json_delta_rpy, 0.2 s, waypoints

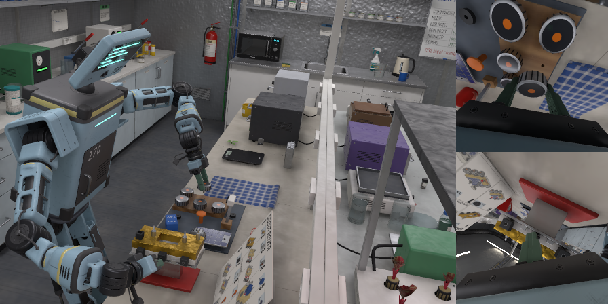R 477 -395 115, 28 90 -32, -76 0 -65, 0. L 465 210 103, 40 -6 -92, 2 100 -6, 54. Base. Camera 846 -1487 953, -16 92 -37, 98 20 9

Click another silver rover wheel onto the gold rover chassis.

{"right": {"position": {"x": 0.4, "y": -0.4, "z": -0.8}, "rotation": {"roll": 0.0, "pitch": 0.1, "yaw": 0.0}}, "left": {"position": {"x": 0.8, "y": -34.0, "z": 4.0}, "rotation": {"roll": -7.3, "pitch": 4.5, "yaw": 3.3}, "grip": 0.40}, "base": {"forward": 0.1, "left": 0.0, "turn_left": 0.0}}
